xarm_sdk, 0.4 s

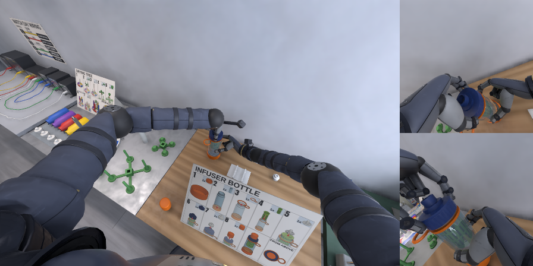R 625 23 93, -15 91 -39, 99 16 0, 62, tips 15 7 124, 24 85 125, 6 84 126, -10 43 56, -22 42 51. L 621 31 190, 0 1 -100, -100 -1 0, 62, tips 16 -9 124, 24 -87 126, 5 -86 125, -10 -41 59, -21 -40 53. Base. Camera 126 15 751, 65 13 -75, 20 -98 0
right.set_servo_cartesian([625.0, 22.6, 93.4, 179.8, -67.3, 99.5])
right.set_gripper_position(552)
right.move_thumb(15.1, 6.9, 124.5)
right.move_index(23.9, 84.5, 125.2)
right.move_middle(6.3, 84.0, 125.6)
right.move_ring(-10.4, 43.1, 55.7)
right.move_little(-22.1, 42.2, 51.1)
left.set_servo_cartesian([620.7, 31.3, 189.6, 179.8, 0.8, -89.2])
left.set_gripper_position(552)
left.move_thumb(15.7, -9.1, 124.3)
left.move_index(23.6, -86.6, 125.5)
left.move_middle(5.3, -86.3, 125.3)
left.move_ring(-9.5, -40.5, 59.1)
left.move_little(-21.0, -39.7, 53.4)
base.move(0.0, 0.0, 0.0)

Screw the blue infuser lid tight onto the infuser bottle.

right.set_servo_cartesian([624.9, 23.1, 92.9, 180.0, -67.2, 99.4])
right.set_gripper_position(419)
right.move_thumb(18.0, 50.7, 114.5)
right.move_index(21.4, 61.3, 122.0)
right.move_middle(5.7, 63.8, 121.2)
right.move_ring(-10.6, 43.5, 55.4)
right.move_little(-21.4, 41.3, 50.7)
left.set_servo_cartesian([621.0, 31.6, 189.5, 179.6, 0.0, -121.1])
left.set_gripper_position(422)
left.move_thumb(14.9, -27.2, 122.4)
left.move_index(23.4, -77.3, 125.4)
left.move_middle(5.6, -76.8, 124.2)
left.move_ring(-10.0, -41.9, 56.4)
left.move_little(-21.0, -40.7, 51.8)
